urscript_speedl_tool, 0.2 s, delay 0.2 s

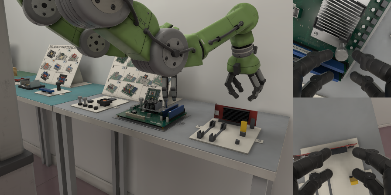R 338 172 741, 30 90 30, 71 0 -71, 30, tips 18 -23 147, 18 23 147, -18 23 147, -18 -23 147. L 101 231 912, 7 100 -1, 19 0 98, 27, tips 19 21 147, 18 -21 147, -18 -20 146, -18 21 147. Base. Camera 1192, 0 25 97, 100 -1 0

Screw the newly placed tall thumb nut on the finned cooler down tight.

speedl(in_tool([0.000, 0.000, 0.000, 0.00, 0.00, 0.00]), a=5) # right
rq_move(195) # right
set_thumb([0.000, 0.000, 0.000]) # right
set_index([0.000, 0.000, 0.000]) # right
set_middle([0.000, 0.000, 0.000]) # right
set_ring([0.000, 0.000, 0.000]) # right
speedl(in_tool([0.011, 0.037, 0.004, -0.13, -0.01, -2.23]), a=5) # left
rq_move(211) # left
set_thumb([0.000, -0.021, 0.004]) # left
set_index([0.000, 0.022, 0.000]) # left
set_middle([0.000, 0.010, 0.001]) # left
set_ring([0.000, -0.016, 0.000]) # left
set_base([0.000, 0.000, 0.00])
